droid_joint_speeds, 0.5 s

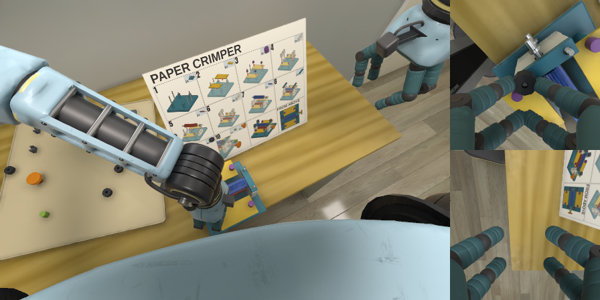R joints 101 91 -76 131 106 -109 28, 323 -343 305, 0 0 -100, 97 24 0, 40, tips 19 -28 131, 19 28 131, -19 28 131, -19 -28 132. L joints 103 7 -117 130 -97 58 97, 220 -16 97, -4 -7 -100, 90 -43 0, 15, tips 18 15 129, 19 -16 131, -19 -5 126, -19 4 126. Torso joints 763. Base. Head -13 63. Camera 115 -17 602, 44 -10 -89, -22 -98 0

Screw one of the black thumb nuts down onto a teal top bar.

[0.00, 0.00, 0.00, 0.00, 0.00, 0.00, 0.00, 0.65, 0.000, 0.000, 0.000, 0.000, 0.000, 0.000, 0.000, 0.000, 0.000, 0.000, 0.000, 0.000, 0.02, -0.01, -0.01, -0.01, 0.17, 0.10, -2.29, 1.00, 0.000, 0.000, 0.000, 0.000, 0.000, 0.000, 0.000, 0.000, 0.000, 0.000, 0.000, 0.000, 0.000, 0.000, 0.000, 0.000, 0.00, 0.00]
